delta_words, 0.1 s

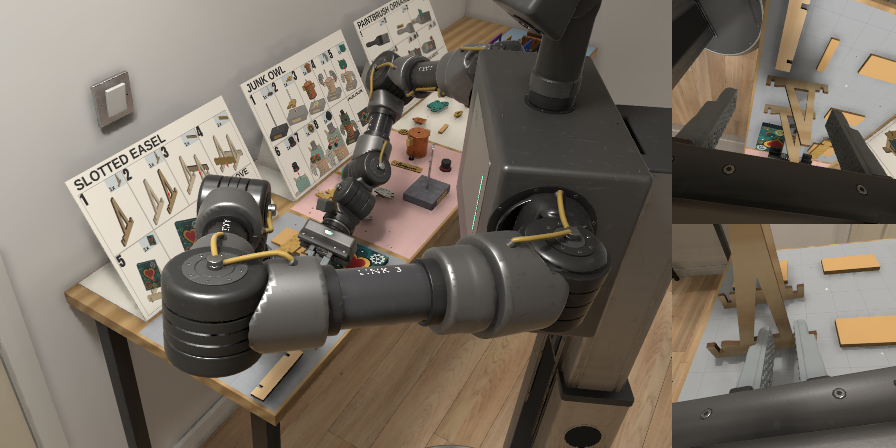R -34 894 983, -45 40 -80, -89 -11 45, 20. L -77 774 781, 18 94 29, -86 0 51, 86. Base. Camera 1791, 2 61 80, 100 -3 0

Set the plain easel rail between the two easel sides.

R right 8 up 28 away 23 tipaway 1 tipright 1 open 4 L down 46 away 1 close 33 B500500500
